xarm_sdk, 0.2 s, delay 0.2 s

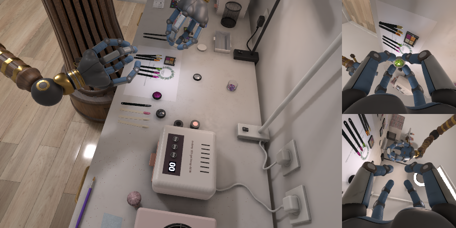R 615 -94 920, 0 100 0, 48 0 88, 50, tips 0 -35 179, 35 0 179, 0 35 179, -35 0 179. L 596 123 867, 1 -60 -80, -25 77 -58, 31, tips 0 25 178, 25 0 178, 0 -26 178, -26 0 178. Camera 1131 -360 1442, -40 38 -84, 61 79 7
right.set_servo_cartesian([615.1, -93.9, 919.7, 90.2, -28.6, -179.9])
right.set_gripper_position(217)
right.move_thumb(0.0, -34.6, 178.9)
right.move_index(34.8, 0.1, 179.2)
right.move_middle(0.2, 34.9, 178.6)
right.move_ring(-35.0, -0.4, 179.3)
left.set_servo_cartesian([595.6, 122.9, 866.6, -144.0, -8.2, -168.1])
left.set_gripper_position(136)
left.move_thumb(0.0, 25.2, 178.3)
left.move_index(24.7, -0.4, 178.3)
left.move_middle(0.1, -25.7, 178.4)
left.move_ring(-26.3, 0.0, 178.0)

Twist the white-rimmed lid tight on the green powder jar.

right.set_servo_cartesian([614.9, -94.1, 919.8, 90.2, -28.5, -179.9])
right.set_gripper_position(215)
right.move_index(34.9, 0.0, 179.2)
right.move_middle(0.2, 34.5, 179.5)
right.move_ring(-35.1, -0.4, 179.2)
left.set_servo_cartesian([585.5, 141.5, 848.2, -159.3, -9.0, -157.2])
left.set_gripper_position(71)
left.move_thumb(0.0, 20.4, 175.7)
left.move_index(19.9, -0.3, 176.3)
left.move_middle(-0.9, -18.7, 175.4)
left.move_ring(-19.6, 0.0, 175.2)
